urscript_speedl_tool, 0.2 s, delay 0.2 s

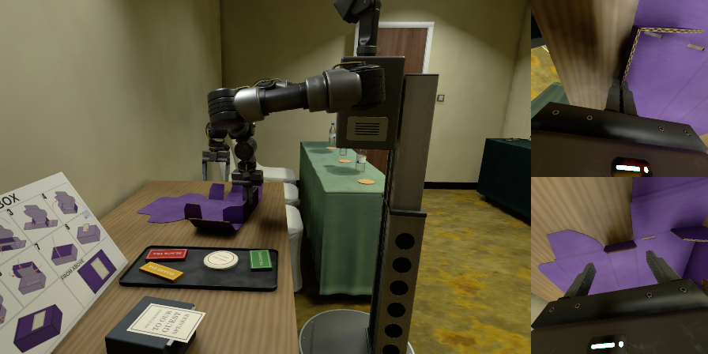R -215 380 1382, -3 99 -15, 98 0 -19, 89. L -61 416 1185, 4 99 10, -98 2 20, 3. Base. Camera 1299, 0 26 97, 100 -1 0

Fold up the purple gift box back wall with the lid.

speedl(in_tool([0.007, -0.001, 0.051, 0.00, 0.00, 0.00]), a=5) # right
rq_move(48) # right
speedl(in_tool([0.000, 0.000, 0.000, 0.00, 0.00, 0.00]), a=5) # left
rq_move(254) # left
set_base([0.000, 0.000, 0.00])
